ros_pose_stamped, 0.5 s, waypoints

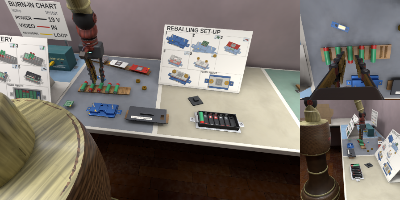R 535 194 75, 0 1 -100, 33 -94 -1, 26. Base. Camera 19 -302 569, 67 28 -69, 41 -91 2
pose: {position: {x: 0.5346, y: 0.1938, z: 0.0755}, orientation: {x: -0.986, y: -0.166, z: 0.000, w: 0.003}}
gripper: {position: 0.0264}
base: {forward: 0.0000, left: 0.0000, turn_left: 0.000}

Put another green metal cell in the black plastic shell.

pose: {position: {x: 0.5339, y: 0.1934, z: 0.0368}, orientation: {x: -0.986, y: -0.166, z: 0.002, w: -0.001}}
base: {forward: 0.0001, left: -0.0001, turn_left: 0.000}
